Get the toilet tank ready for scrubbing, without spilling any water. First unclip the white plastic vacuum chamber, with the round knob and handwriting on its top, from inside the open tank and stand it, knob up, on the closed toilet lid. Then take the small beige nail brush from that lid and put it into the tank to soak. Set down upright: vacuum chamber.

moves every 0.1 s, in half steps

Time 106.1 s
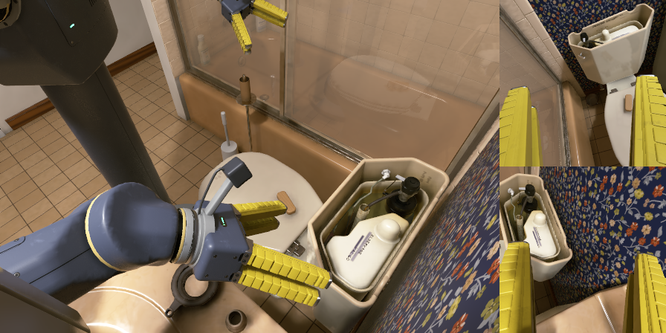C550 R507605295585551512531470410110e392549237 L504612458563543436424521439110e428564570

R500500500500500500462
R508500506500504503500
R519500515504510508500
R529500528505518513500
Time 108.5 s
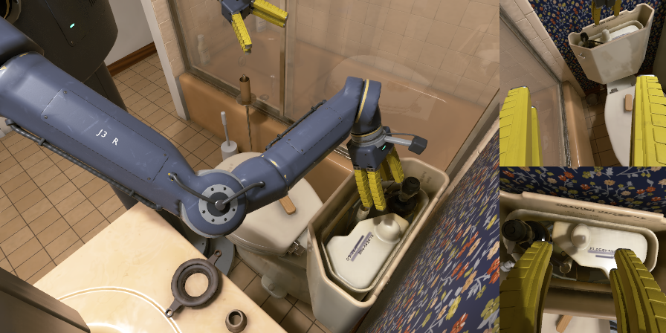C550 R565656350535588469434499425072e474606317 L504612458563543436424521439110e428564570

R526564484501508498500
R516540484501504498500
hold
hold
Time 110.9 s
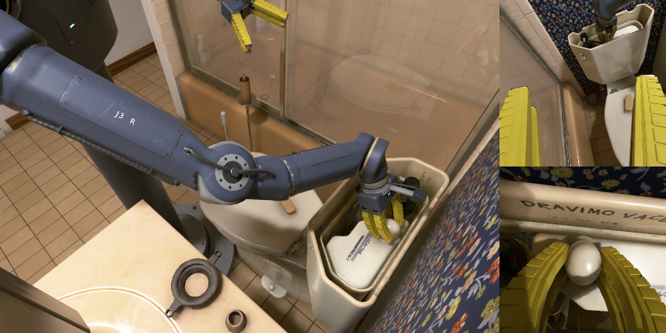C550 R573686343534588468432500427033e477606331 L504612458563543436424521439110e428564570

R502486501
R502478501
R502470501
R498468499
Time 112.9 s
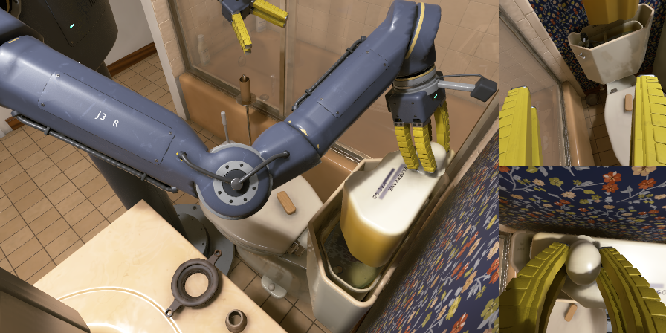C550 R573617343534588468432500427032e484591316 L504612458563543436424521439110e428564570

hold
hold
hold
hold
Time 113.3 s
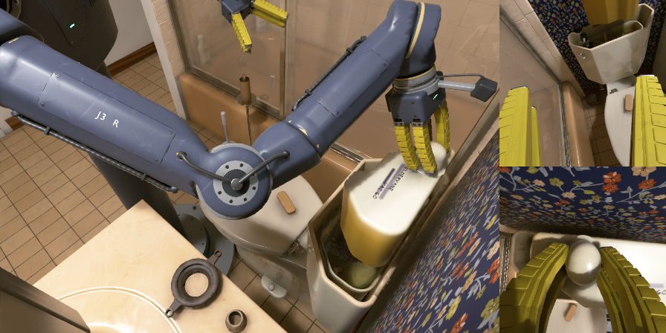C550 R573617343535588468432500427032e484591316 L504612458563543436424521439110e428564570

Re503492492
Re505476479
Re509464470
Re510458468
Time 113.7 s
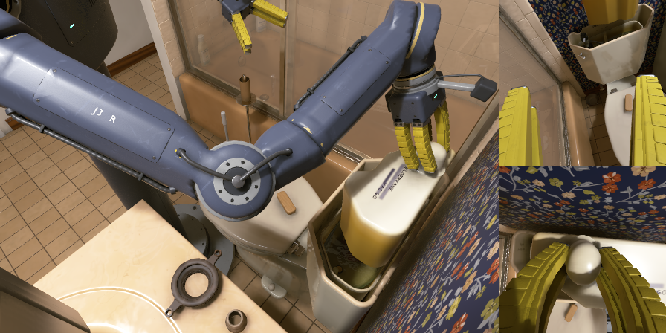C550 R573617343535588468432500427032e485587313 L504612458563543436424521439110e428564570

Re514448463
Re518428454
Re519416448
hold
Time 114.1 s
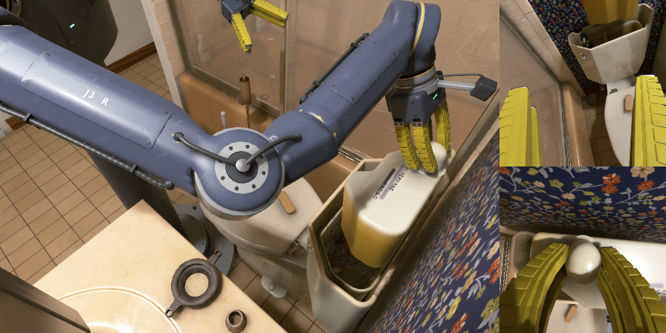C550 R573617343535588468432500427032e487577307 L504612458563543436424521439110e428564570

hold
hold
hold
hold
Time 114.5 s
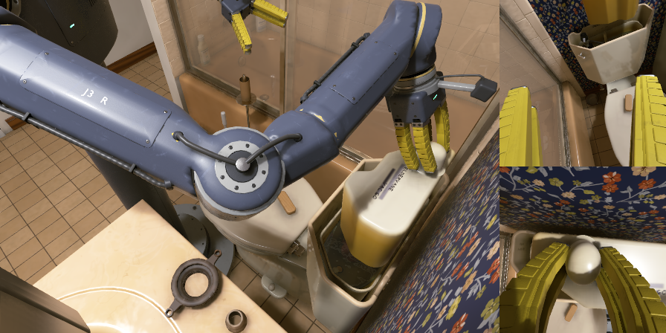C550 R573617343535588468432500427032e487577307 L504612458563543436424521439110e428564570

hold
hold
hold
hold
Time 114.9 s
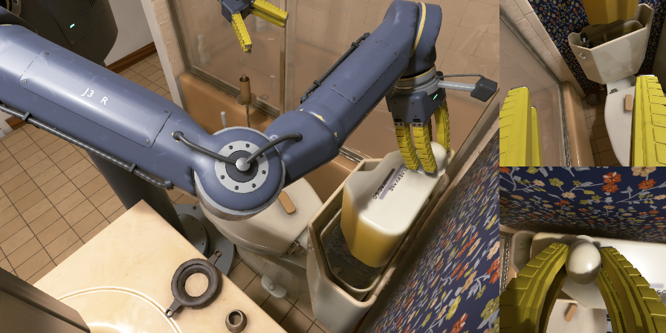C550 R573617343535588468432500427032e487577307 L504612458563543436424521439110e428564570

hold
hold
hold
hold
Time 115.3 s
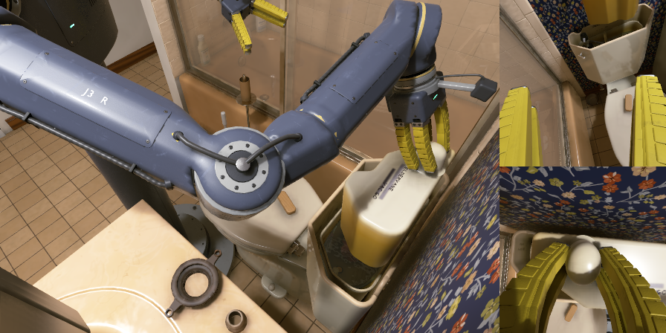C550 R573617343535588468432500427032e487577307 L504612458563543436424521439110e428564570

hold
hold
hold
hold
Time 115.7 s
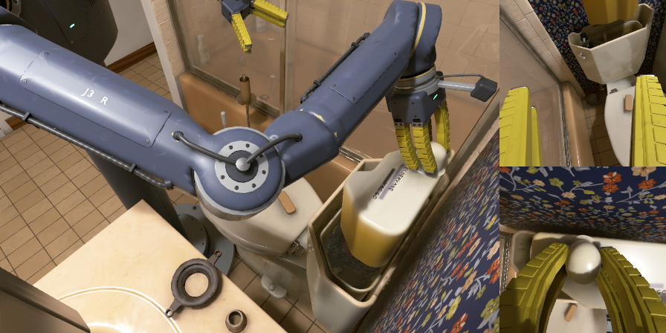C550 R573617343535588468432500427032e487577307 L504612458563543436424521439110e428564570

hold
hold
hold
hold
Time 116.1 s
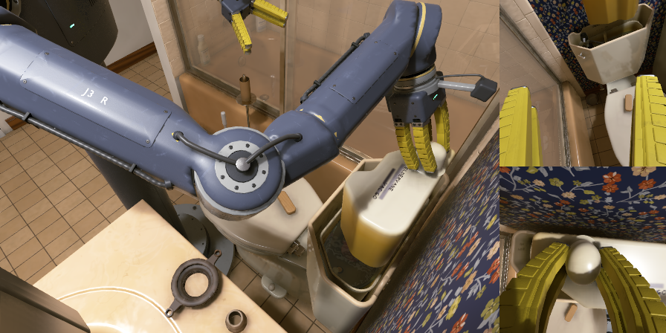C550 R573617343535588468432500427032e487577307 L504612458563543436424521439110e428564570

hold
hold
hold
hold
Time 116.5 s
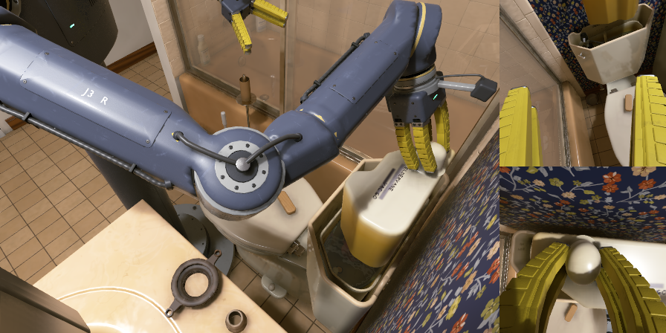C550 R573617343535588468432500427032e487577307 L504612458563543436424521439110e428564570

hold
hold
hold
hold
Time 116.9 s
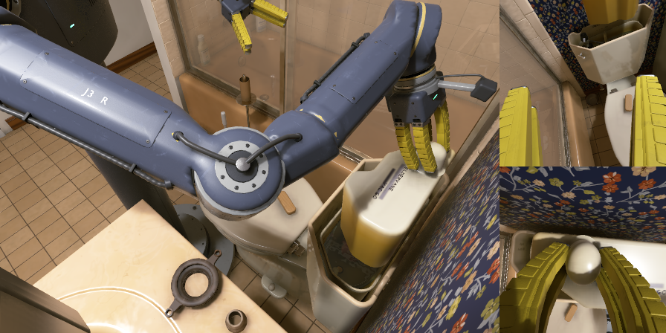C550 R573617343535588468432500427032e487577307 L504612458563543436424521439110e428564570

hold
hold
hold
hold
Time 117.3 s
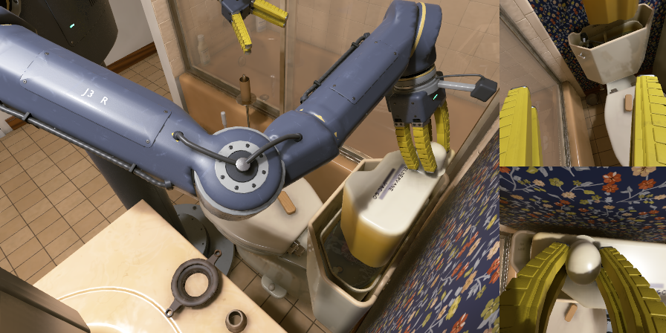C550 R573617343535588468432500427032e487577307 L504612458563543436424521439110e428564570

hold
hold
hold
hold
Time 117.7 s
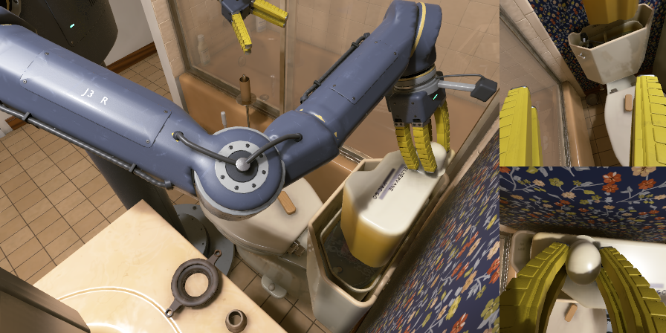C550 R573617343535588468432500427032e487577307 L504612458563543436424521439110e428564570

hold
hold
hold
hold
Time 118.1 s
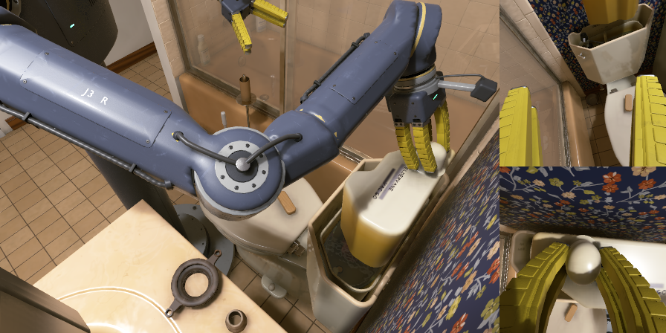C550 R573617343535588468432500427032e487577307 L504612458563543436424521439110e428564570

hold
hold
hold
R479498520499498502500
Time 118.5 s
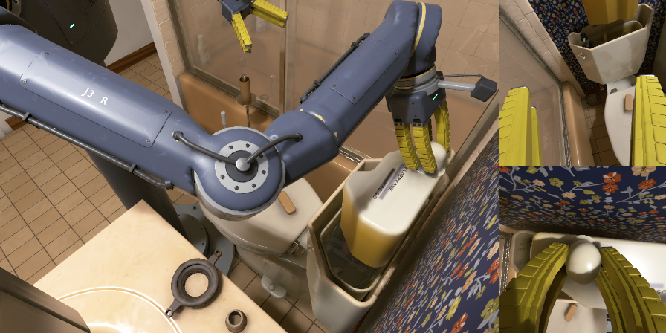C550 R573617343535588468432500427032e487577307 L504612458563543436424521439110e428564570

R457498541499494502500
R440498558499492502500
R427500569500492503500
R423500575500492503500
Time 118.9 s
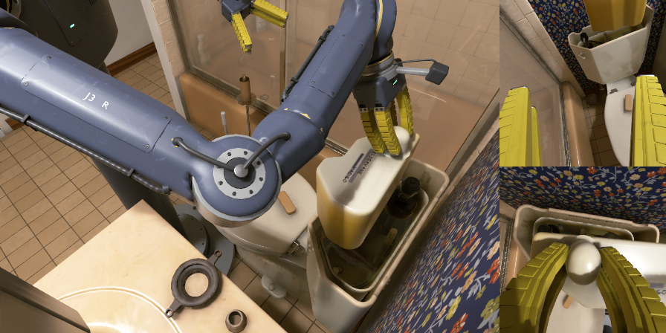C550 R559617357536588471436501423032e486579306 L504612458563543436424521439110e428564570

R422498577500492503500
R422500577499490504500
R420500576498490503500
R421504574499490502500
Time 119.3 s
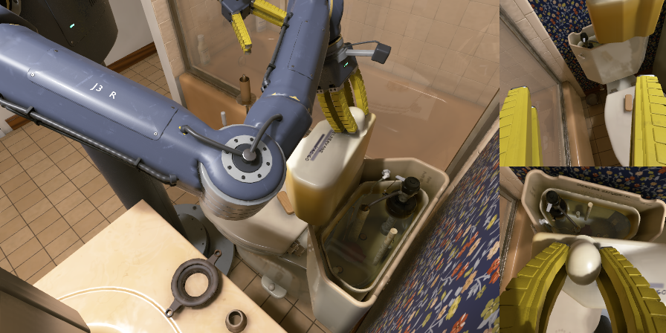C550 R541617373538588473442500419032e488579309 L504612458563543436424521439110e428564570

R423512575500490503500
R423522575499490504500e522480535
R424530574499490504500e520484541
R427542569500490503500e511508544
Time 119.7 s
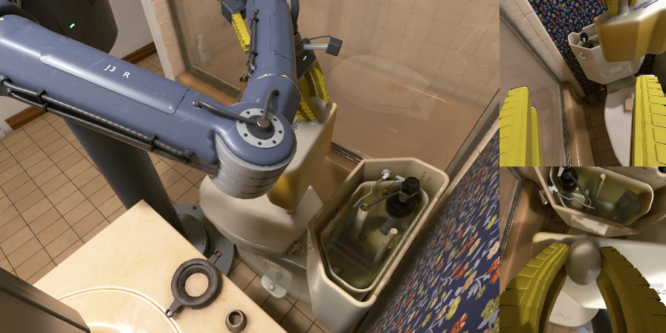C550 R525623389539589476448500414032e491576316 L504612458563543436424521439110e428564570

R431550567500490503500e500530549
R436558563500490503500
R438564561499488504500
R438568557499488502500
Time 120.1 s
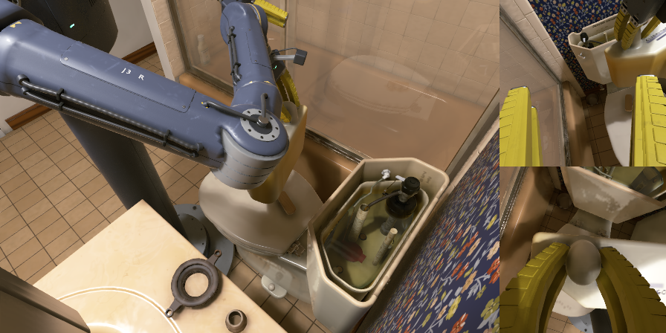C550 R511636403540589480456500410032e490585327 L504612458563543436424521439110e428564570

R441568556499490502500
R440568558500490503500e468566549
R440568558500488503500
R439568555499488502500
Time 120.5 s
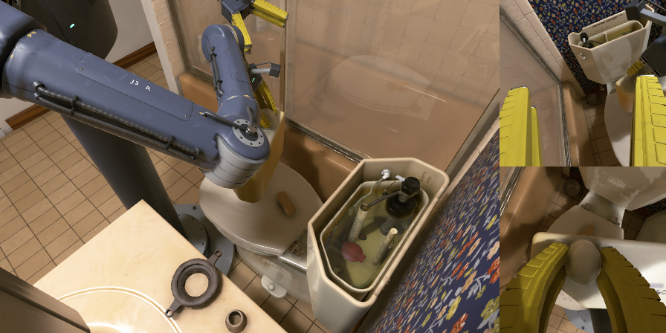C550 R498652415541589483463499407032e483599338 L504612458563543436424521439110e428564570

R439566555499490502500
R439566555500490503500
R441568556500488503500
R442570555500488503500
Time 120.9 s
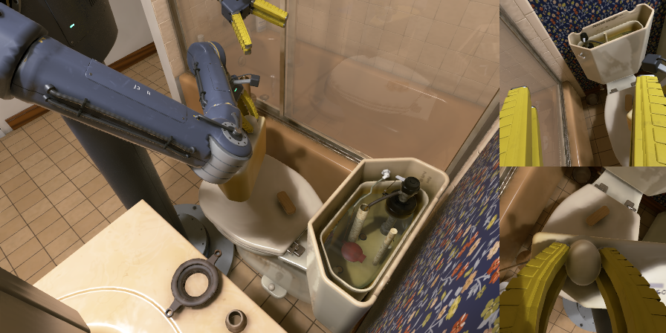C550 R484668427542590487471499404032e475610349 L504612458563543436424521439110e428564570

R444574551500490503500e452546544
R451580546500492503500e446548538
R457586541499492502500
R467588530500494500500
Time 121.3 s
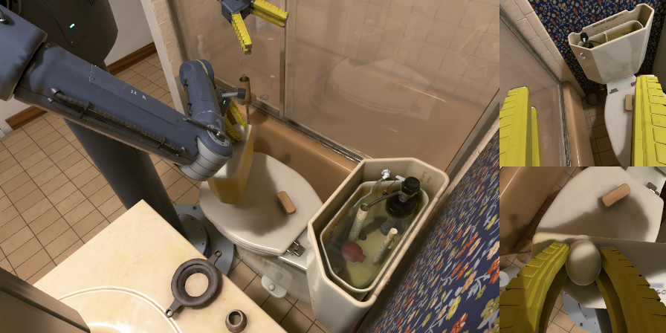C550 R474686437542590489477499403032e464620358 L504612458563543436424521439110e428564570

R479584520502496501500
R489566509
R496546502
R501528498
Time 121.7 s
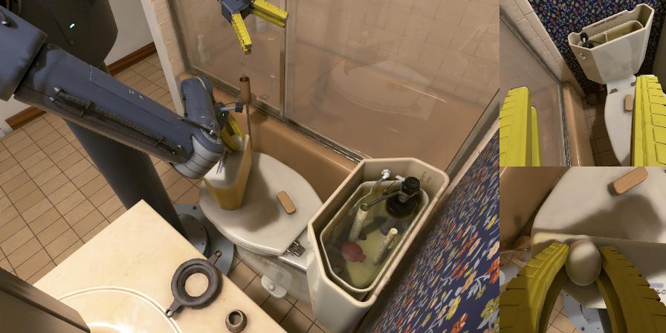C550 R472700439542590491478500403032e459623362 L504612458563543436424521439110e428564570

R501518498
R500508500
hold
hold
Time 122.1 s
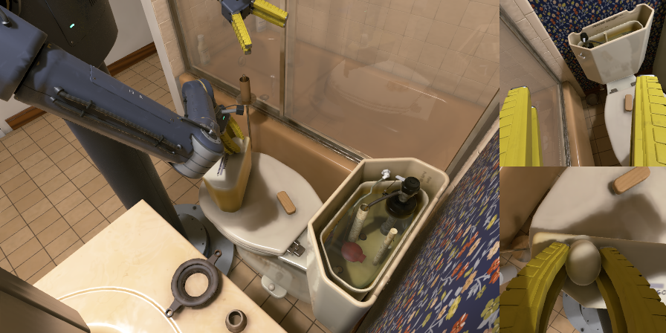C550 R472701439542590490478500402032e459623363 L504612458563543436424521439110e428564570

R498500499500500500538
hold
hold
R500500500
